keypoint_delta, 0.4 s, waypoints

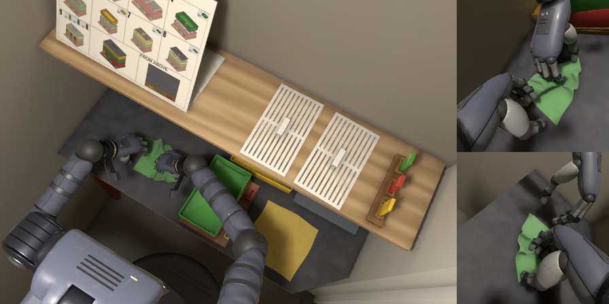R -171 1379 426, -1 100 0, -88 -1 47, 41, tips 15 19 124, 21 74 125, 4 74 125, -12 75 122, -28 77 109. L -282 1337 471, 1 100 1, -82 1 -57, 41, tips 15 -19 124, 21 -74 125, 4 -75 125, -12 -75 122, -28 -77 109. Base. Camera 2115, 2 94 35, 100 -3 0

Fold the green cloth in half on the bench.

R499506500497499502505500498t500500500i500500500m500501501r500500500l500500500 L500500500503499503496500498t500500500i500500499m500500500r499500500l500499500
